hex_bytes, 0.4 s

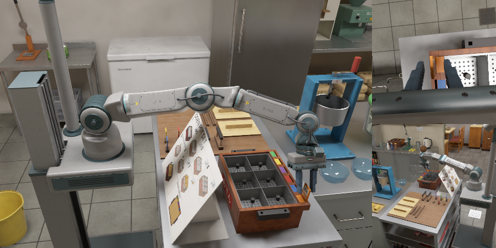R 407 707 750, 5 91 -40, -99 0 -13, 34. Base. Camera 859, 1 52 85, 100 -1 0

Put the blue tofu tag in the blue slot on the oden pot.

85A834672800800800B07800800800
